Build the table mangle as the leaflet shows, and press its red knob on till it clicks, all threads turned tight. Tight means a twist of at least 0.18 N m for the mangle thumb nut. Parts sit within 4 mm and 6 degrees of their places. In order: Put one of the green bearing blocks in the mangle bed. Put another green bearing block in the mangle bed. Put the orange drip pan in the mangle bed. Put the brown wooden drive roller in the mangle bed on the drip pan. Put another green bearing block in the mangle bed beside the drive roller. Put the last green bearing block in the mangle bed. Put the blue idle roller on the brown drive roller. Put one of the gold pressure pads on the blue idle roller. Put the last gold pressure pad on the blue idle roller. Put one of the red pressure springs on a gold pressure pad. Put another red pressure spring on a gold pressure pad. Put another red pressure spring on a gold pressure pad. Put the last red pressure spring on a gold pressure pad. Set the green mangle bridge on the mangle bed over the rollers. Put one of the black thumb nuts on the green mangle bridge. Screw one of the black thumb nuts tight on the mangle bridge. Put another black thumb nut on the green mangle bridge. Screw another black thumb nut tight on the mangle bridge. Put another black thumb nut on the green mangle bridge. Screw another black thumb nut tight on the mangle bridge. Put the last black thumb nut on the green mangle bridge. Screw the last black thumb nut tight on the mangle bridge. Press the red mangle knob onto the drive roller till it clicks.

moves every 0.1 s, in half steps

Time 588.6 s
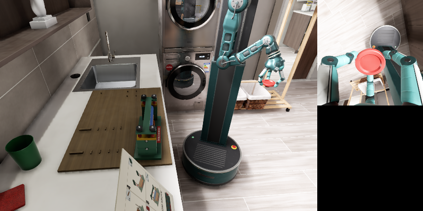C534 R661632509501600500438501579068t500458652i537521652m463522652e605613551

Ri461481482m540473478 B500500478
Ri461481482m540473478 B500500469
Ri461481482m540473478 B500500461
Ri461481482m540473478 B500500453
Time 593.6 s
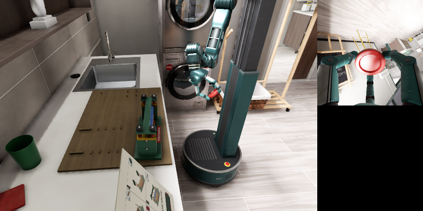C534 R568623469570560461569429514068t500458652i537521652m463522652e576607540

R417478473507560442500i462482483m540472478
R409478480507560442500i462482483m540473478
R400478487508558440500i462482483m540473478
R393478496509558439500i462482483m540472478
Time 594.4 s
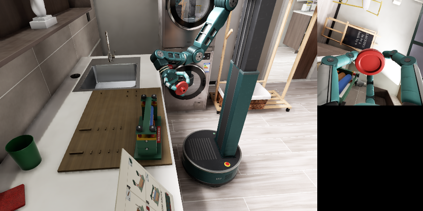C534 R522613465542510410478405479068t500458652i537521652m463522652e552597543

R375488541504550438500i462482483m540472478
R380492544502546442500i462482483m540472478
R392496543503540449500i462482483m540472478
R411496538501532460500i462482483m539472478
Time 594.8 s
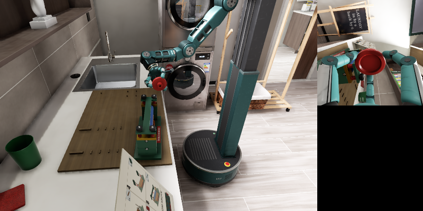C534 R496611474512500401435424492068t500458652i537521652m463522652e540590549

R432496529500524470500i462482483m539472478
R455496516501514482500i462482483m540472478
R471496507500506491500i462482483m540472478
Ri462482483m539472478
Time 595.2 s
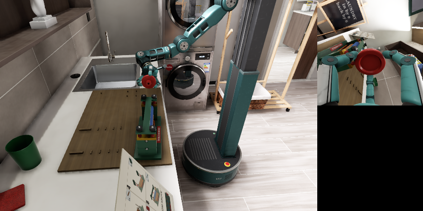C534 R484610478500500400424435500068t500458652i537521652m463522652e533583551

Ri462482483m539472478
Ri462482483m539472478
Ri462482483m540472478
R500500500i462482483m540472478
Ri462482483m539472478
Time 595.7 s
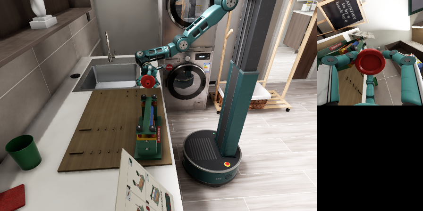C534 R484610478500500400424436500068t500458652i537521652m463522652e533582551

R500504500i462482483m539472478
R500512500i463482483m539472478e502514501
R500524500i463482483m539472478e502530501
R500538500i463482483m539472478e502542501
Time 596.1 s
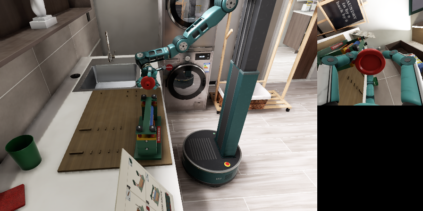C534 R484613478500500400424435500068t500458652i537521652m463522652e533585551

R500548500i463482483m539472478e498542499
R500554500i463482483m539472478e496538500
R500548500i463482483m539472478e498538499
R500544500i463482483m539472478e500540500
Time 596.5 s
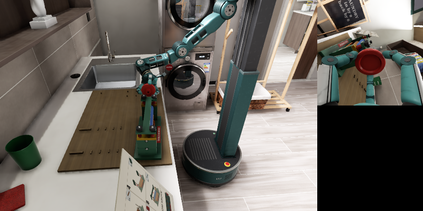C534 R484624478500499400424435500068t500458652i537521652m463522652e532594551

R500542500i463482483m539472478e500542500
R500542500i463482483m539472478e500544500
R500544500i463482483m539472478e500544500
R500542500i463482483m539472478e502544501
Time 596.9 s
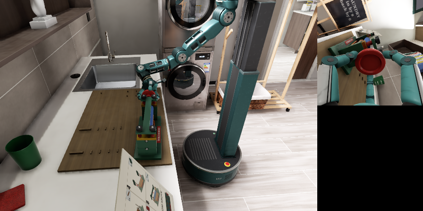C534 R484633478500500400424435500068t500458652i537521652m463522652e532603550

R500542500i463482483m539472478e500542500
R500542500i463482483m539472478e500542500
R500542500i463482483m539472478e500544500
R499542502i463482483m539472478e502546501
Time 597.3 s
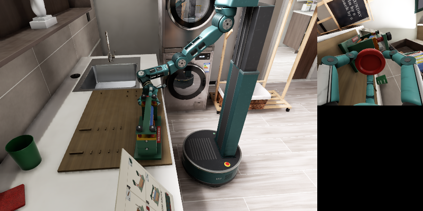C534 R484642478500500400424435500068t500458652i537521652m463522652e532612550

R500538500i463482483m539472478e504550502
R500526500i463482483m539472478e506548501
R500512500i463482483m539472478
Ri463482483m539472478
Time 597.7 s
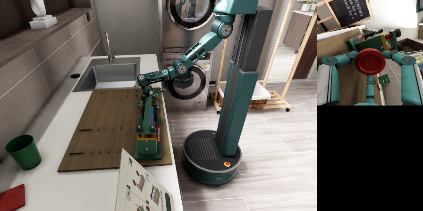C534 R484649478500500400424436500068t500458652i537521652m463522652e533621551

Ri463482483m539472478
Ri463482483m539472478
Ri463482483m539472478
Ri463482483m539472478
R505500498i463483483m539472478
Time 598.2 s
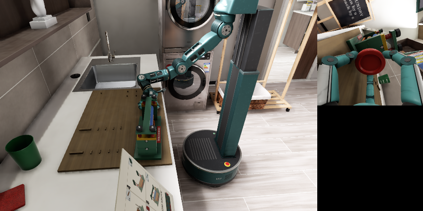C534 R484648478500500400424435500068t500458652i537521652m463522652e533620551

R509500496501502498500i463483483m539472478
R511502492i463483483m539472478
R508502490i463483483m539472478
R502500488t499532489i463483483m539472478
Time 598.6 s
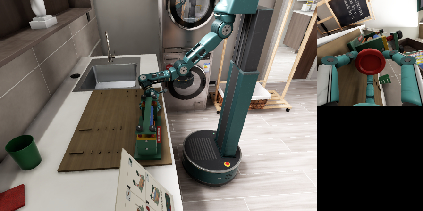C534 R486649476499500400423436501068t500458652i537521652m463522652e535623550

R500500487t499532489i463483483m539472478
R501500485t499532489i463483483m539472478
R501500485t499532489i463483483m539472478
R499500486t499532489i463483484m539472478
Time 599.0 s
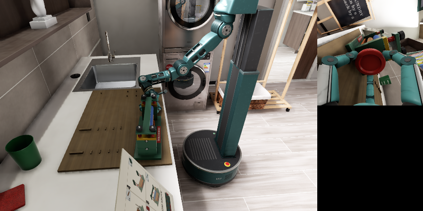C534 R486649473499500400423436501068t500458652i537521652m463522652e535622549

R499500486t499532489i463483484m538472479
R499500486502500501500t499532489i463483484m538473480
Rt499532489i463483484m537473480
Rt499532489i463483484m538473480
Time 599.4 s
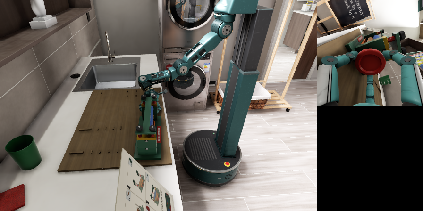C534 R486649473499501400423436500068t500458652i537521652m463521652e534621548

R501500485t499532489i463483484m538472479
Rt499532489i463483484m538472479
Rt499532489i463483484m537473480
Rt499532489i463483484m537473480
R499500493t499532489i463483484m537473480
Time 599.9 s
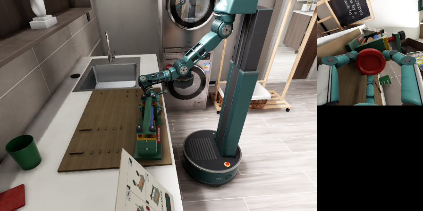C534 R486649473499501400423436501068t500458652i537521652m463522652e535622548

R499500506t499532489i463483484m537473480
R500500516t499532489i463483484m538473480
R500500525t499532489i463483484m538473480
R501498523t499532489i463483484m537473480
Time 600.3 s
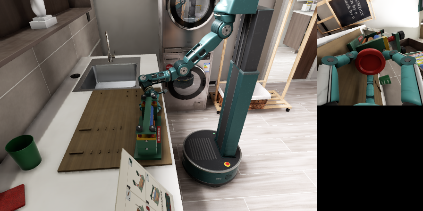C534 R486649476499501400423436500068t500458652i537521652m463522652e535623550

R499498513t499532489i463483484m537473480
Rt499532489i463483484m538473480
Rt499532489i463483484m538472480
Rt499532489i463483484m537473480
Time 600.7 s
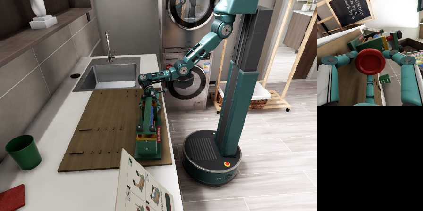C534 R486649478499501400423436500068t500458652i537521652m463522652e535623551

R502500496t499532489i463483484m537473480
R500500491497500501500t499532489i463483484m537473480
R500500487t499532489i463483484m538472480
R500500484t499532489i463483484m538472480
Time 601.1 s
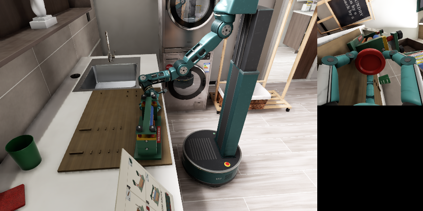C534 R486649476499500400424436501068t500458652i537521652m463522652e535623550

R500500484t499532489i463483484m537473480
R500498484t499532489i463483484m537473480
R500498487t499532489i464483484m537472480
R500500487t499532489i463483484m537472480
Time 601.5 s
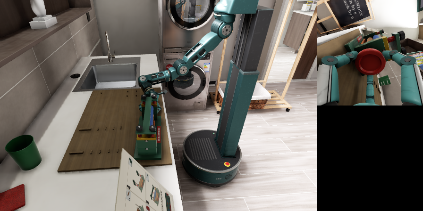C534 R486649473499500400424436501068t500458652i537521652m463522652e534621548

R500500491t499532489i464483484m537472480
R500500496t499532489i464483484m537472480
Rt499532489i464483484m537472480
Rt499532489i464483484m537472480
Rt499532489i464483484m537472480
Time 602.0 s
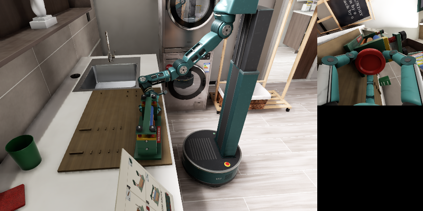C534 R486649471499500400424436501068t500458652i537521652m463522652e534621547

R500500496t499532489i464483484m537472480
R500500491t499532489i464483484m537472480
R500500487t499532489i464483484m537472480
R500500487t499532489i464483484m537472480
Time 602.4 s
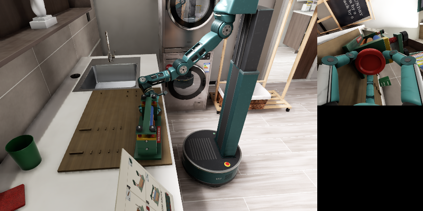C534 R485649470499500400424436501068t500458652i537521652m463522652e533620546

R500500487t499532489i464483484m537472480
R500502484t499532489i463483484m537472480
R501502482t499532489i464483484m537472480
Rt499532489i463483484m538472480
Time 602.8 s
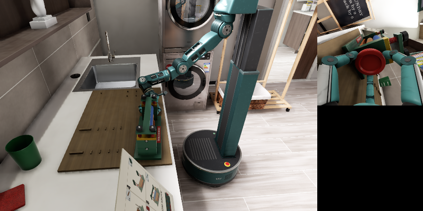C534 R485648469499500400424436501068t500458652i537521652m463521652e533619546

R501502482t499532489i464483484m537472480
Rt499532489i463483484m537472480
Rt499532489i463483484m537472480
R501502489t499532489i463483484m537472480
R501502498t499532489i463483484m537472480
R502502505i464483484m537472480
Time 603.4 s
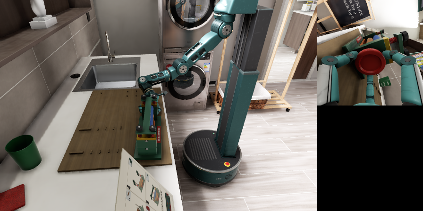C534 R485648469499500400424435501068t500458652i537521652m463522652e533620546

R501502514t499532489i464483484m537472480
R502502517t499532489i463483484m537472480
Rt499532489i463483484m537472480
R501502510t499532489i464483484m537472480
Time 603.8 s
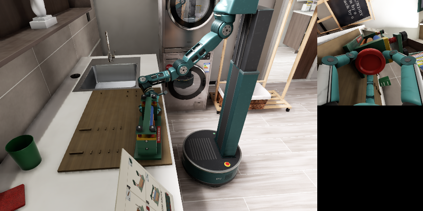C534 R486648471499500400424435501068t500458652i537521652m463522652e534621547

Rt499532489i464483484m537472480
Rt499532489i464483484m537472480
R500502504t499532489i464483484m537472480
R499500497t499532489i464483484m537472480
R500500496i463483484m538472479
R501500494i464483484m538472479
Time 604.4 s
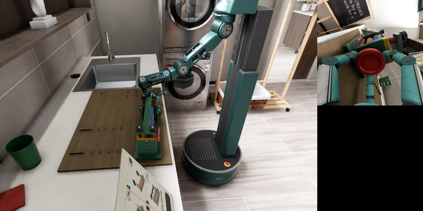C534 R486648470499500400424436501068t500458652i537521652m463522652e534620547

Rt499532489i464483484m537472480
Ri464483484m537472480
Ri464483484m537472480
Rt499529490i467484486m535476483
Rt500514497i484493496m517487495
Rt500499500i500500501m500500501
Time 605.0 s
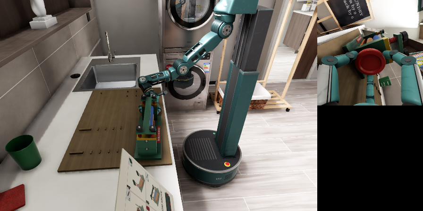C534 R486648470499500400424436501070t500457652i538522652m462522652e534620546

Ri501500500m499500500
Rt500499500i501501500m499500500
Rt500499500i501501500m499500500
Rt500497500i503501500m498501500
R500500500t500494500i505503500m496503500
Ri504502500
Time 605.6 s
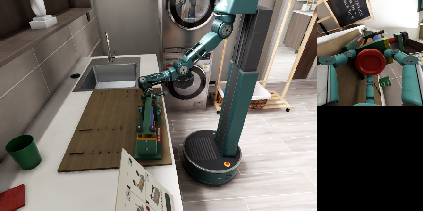C534 R486649470499500400424436501081t500452652i542524652m458524652e534620546

Rm498501500
Rt500499501
R500500513t500499501
R499500531
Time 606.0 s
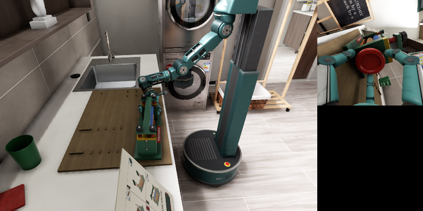C534 R486648472499500400424436501084t500450653i543525652m457525652e534621547

R499494547
R498484558499502502500
R487450548495504504500
R475412530493506505500
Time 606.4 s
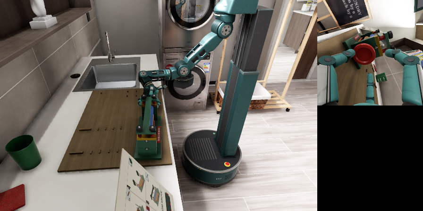C534 R484641482497498400425434504084t500449653i543525652m457525652e537625553

R470386518489506508500
R471378520488508509500
R477378526487508511500
R485380531485506510500
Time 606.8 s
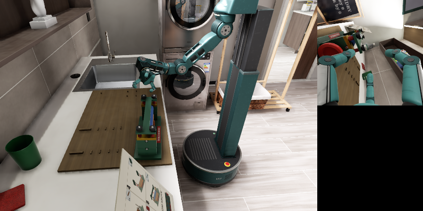C534 R478615487492490401430430513084t500449653i543525652m457525652e534623556

R496392532487504511500
R502408530489504512500
R509436525490502510500
R511466522493500508500
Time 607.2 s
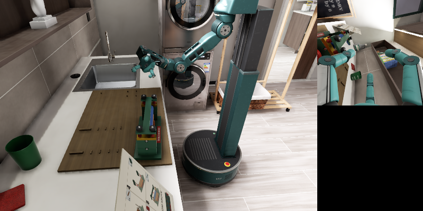C534 R479598493490482402436426520084t500449653i543525652m457525652e533622559

R508488514495498504500
R503496506
R502500501499500502500
hold
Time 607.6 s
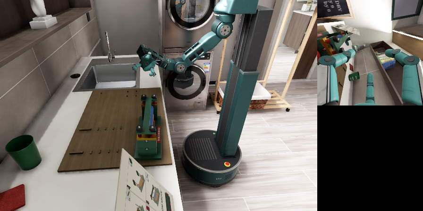C534 R479597494491481402437425521084t500449653i543525652m457525652e533623560

hold
hold
hold
hold
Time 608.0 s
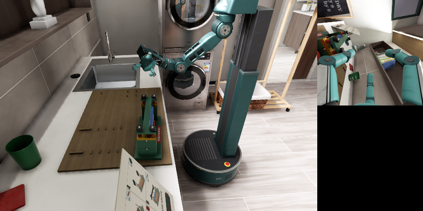C534 R479597494491480402437425521084t500449653i543525652m457525652e533623560

hold
hold
hold
hold
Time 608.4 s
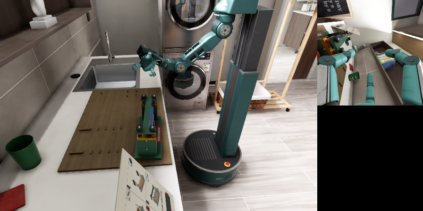C534 R479597494491481402437425521084t500449653i543525652m457525652e533623560

done
